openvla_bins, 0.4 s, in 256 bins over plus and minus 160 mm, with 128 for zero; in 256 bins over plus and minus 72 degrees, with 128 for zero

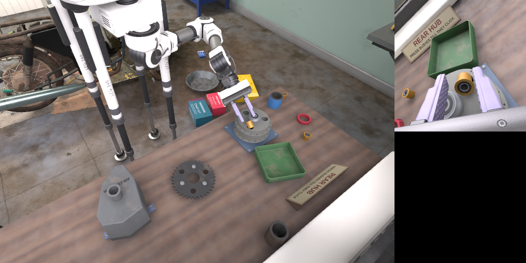R 180 -55 867, 43 90 -10, -89 44 9, 34. Base. Camera 740, 0 -65 -76

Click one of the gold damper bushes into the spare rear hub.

129 130 130 128 128 129 79 128 128 128
